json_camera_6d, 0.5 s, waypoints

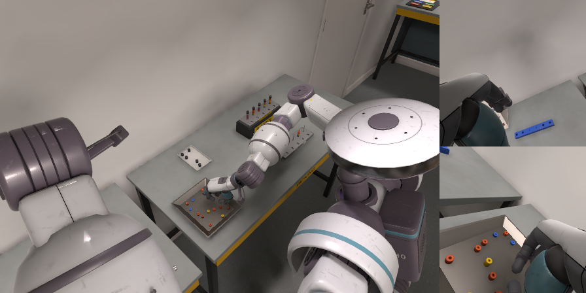R -12 237 1328, -6 68 73, -93 -30 20, 4, tips 24 41 133, 26 76 135, 9 54 93. L -271 119 539, 2 72 70, 83 38 -41, 119, tips 21 14 152, 30 -130 154, 6 -130 154. Base. Camera 1130, -2 -72 -70
{"right": {"position": [-0.012, 0.237, 1.328], "rotation": [-0.358, 0.673, -0.648, -0.932, -0.298, 0.205], "gripper": 0.004, "thumb": [0.024, 0.041, 0.133], "index": [0.026, 0.076, 0.135], "middle": [0.009, 0.054, 0.093]}, "left": {"position": [-0.271, 0.119, 0.539], "rotation": [0.560, -0.585, 0.587, 0.829, 0.379, -0.412], "gripper": 0.119, "thumb": [0.021, 0.014, 0.152], "index": [0.030, -0.130, 0.154], "middle": [0.006, -0.130, 0.154]}, "base": [0.000, 0.000, 0.000]}

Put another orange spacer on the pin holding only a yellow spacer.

{"right": {"position": [-0.024, 0.255, 1.318], "rotation": [-0.349, 0.657, -0.668, -0.935, -0.297, 0.196], "gripper": 0.004, "thumb": [0.024, 0.041, 0.133], "index": [0.026, 0.075, 0.135], "middle": [0.009, 0.055, 0.092]}, "left": {"position": [-0.271, 0.119, 0.539], "rotation": [0.560, -0.586, 0.586, 0.829, 0.380, -0.411], "gripper": 0.119, "thumb": [0.021, 0.014, 0.152], "index": [0.030, -0.130, 0.154], "middle": [0.006, -0.130, 0.154]}, "base": [0.000, 0.000, 0.000]}
